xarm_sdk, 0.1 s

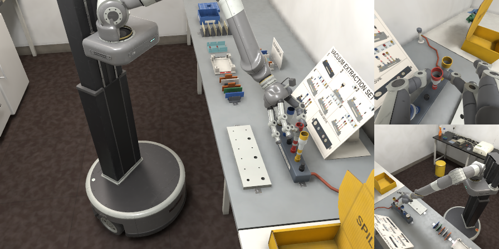R 838 58 180, 79 -24 -56, -28 -96 2, 21, tips 0 -23 175, 30 95 176, 0 21 177, -30 96 176. Base. Camera 1005 -917 1006, -42 62 -67, 84 54 -3
arm.set_servo_cartesian([838.0, 57.8, 180.5, 177.6, -55.9, -14.1])
arm.set_gripper_position(117)
arm.move_thumb(0.0, -22.9, 175.0)
arm.move_index(30.3, 95.2, 176.3)
arm.move_middle(0.0, 21.4, 176.8)
arm.move_ring(-30.3, 95.5, 176.2)
base.move(0.0, 0.0, 0.0)

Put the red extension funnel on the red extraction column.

arm.set_servo_cartesian([836.7, 58.2, 170.3, 177.6, -55.6, -14.1])
arm.set_gripper_position(34)
arm.move_thumb(0.0, 9.4, 159.2)
arm.move_index(30.3, 95.1, 176.4)
arm.move_middle(0.0, -25.7, 148.9)
arm.move_ring(-30.3, 94.6, 176.7)
